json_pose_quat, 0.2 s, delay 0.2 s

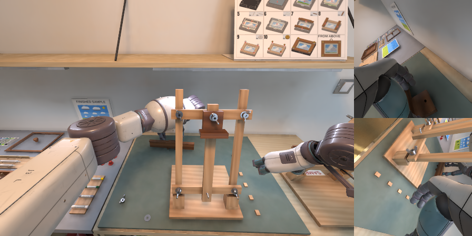R 587 -382 1002, 45 -43 -78, 33 89 -31, 78, tips 21 9 153, 34 107 155, 9 107 154. L 882 28 924, 0 -1 -100, -11 -99 1, 77, tips 21 -9 153, 34 -107 155, 9 -107 154. Base. Head 0 30. Camera 217 0 1443, 87 0 -50, 0 -100 0
{"right": {"position": [0.587, -0.382, 1.002], "rotation": [0.263, 0.118, 0.937, -0.199], "gripper": 0.078, "thumb": [0.021, 0.009, 0.153], "index": [0.034, 0.107, 0.155], "middle": [0.009, 0.107, 0.154]}, "left": {"position": [0.882, 0.028, 0.924], "rotation": [0.004, 0.999, -0.053, 0.001], "gripper": 0.077, "thumb": [0.021, -0.009, 0.153], "index": [0.034, -0.107, 0.155], "middle": [0.009, -0.107, 0.154]}, "base": [0.000, 0.000, 0.000], "head": [0.001, 0.525]}

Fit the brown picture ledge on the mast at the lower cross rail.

{"right": {"index": [0.034, 0.108, 0.155]}, "left": {"position": [0.885, 0.028, 0.918], "rotation": [-0.001, 0.999, -0.049, 0.001], "gripper": 0.078, "middle": [0.009, -0.106, 0.154]}}
